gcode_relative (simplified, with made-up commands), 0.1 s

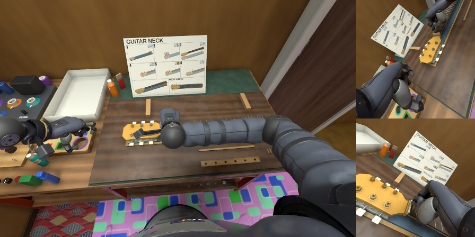R 492 -12 947, 26 6 -96, 96 -8 26, 0, tips 21 44 80, 17 48 124, 6 43 74, -10 40 66, -23 39 60. L 435 283 993, 0 1 -100, -77 63 1, 37, tips 15 -11 113, 15 -82 113, 7 -44 74, -10 -40 66, -22 -39 60. Base. Head -9 54. Camera 122 -11 1492, 58 -9 -81, -16 -99 0

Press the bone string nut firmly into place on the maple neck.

T1 G91 G1 X-0.3 Y-0.6 Z-1.2 A0.6 B-1.3 C0.0 S0.0
T2 G91 G1 X0.0 Y0.0 Z0.0 A0.0 B0.0 C0.0 S36.5
